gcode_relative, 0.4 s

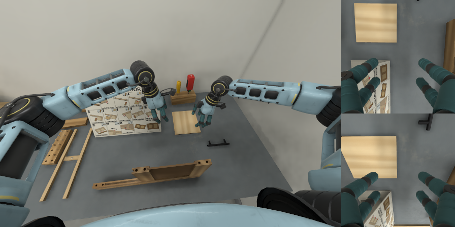R 472 -194 169, 0 25 -97, -100 0 0, 64, tips 19 -40 131, 19 40 131, -19 40 131, -19 -40 131. L 472 -4 241, 0 -24 -97, -100 0 0, 64, tips 19 40 131, 19 -40 131, -19 -40 131, -19 40 131. Base. Camera 130 -10 664, 62 -6 -78, -10 -99 0

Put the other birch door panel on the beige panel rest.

T1 G91 G1 X-0.1 Y-0.3 Z0.0 A0.0 B0.0 C0.0 S64.0
T2 G91 G1 X-0.1 Y-0.4 Z0.1 A0.0 B0.0 C0.0 S64.5
M100 (base) 75.4 -44.2 -0.2
